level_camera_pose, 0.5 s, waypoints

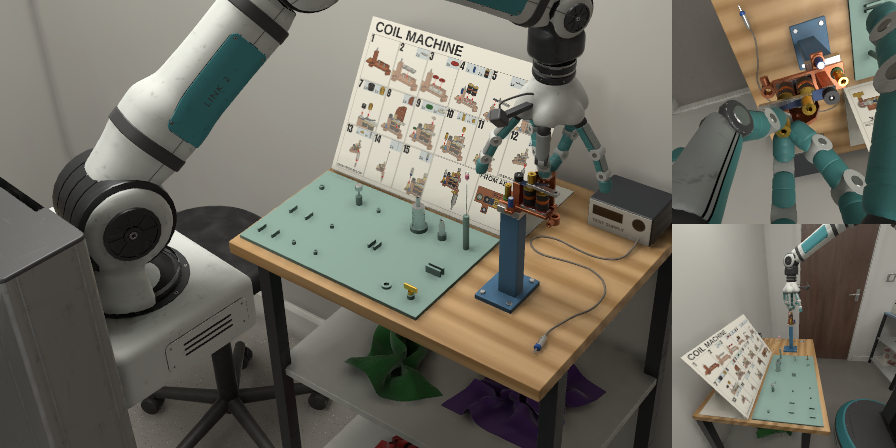R 251 895 1340, -1 100 1, 34 -1 94, 5, tips 0 -11 146, 89 -29 145, 6 8 147, -7 9 146, -89 -29 145. Base. Camera 1162, -4 59 81, 100 6 0
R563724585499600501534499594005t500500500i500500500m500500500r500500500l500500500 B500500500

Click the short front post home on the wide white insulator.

R563725585499600501534499594007t500523484m485482484r514483485
